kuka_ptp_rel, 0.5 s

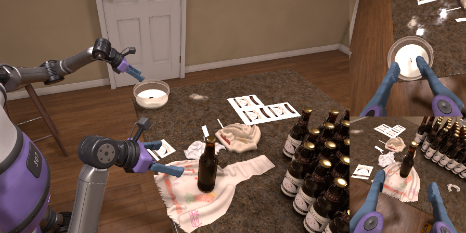R joints 47 38 -24 123 -141 90 30, 556 -224 231, 80 21 -57, 25 -97 0, 100. L joints 43 53 -25 109 -136 83 33, 590 380 153, 69 4 -73, 6 -100 0, 40. Torso joints 269. Camera 429 -708 770, 23 75 -62, 96 -30 0

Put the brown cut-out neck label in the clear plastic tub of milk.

R: PTP_REL {A1 0.03, A2 -0.05, A3 -0.06, A4 -0.09, A5 -0.03, A6 -0.03, A7 -0.03}
R: GRIP(100.0)
L: PTP_REL {A1 -7.75, A2 9.42, A3 8.65, A4 15.94, A5 2.78, A6 0.03, A7 8.04}
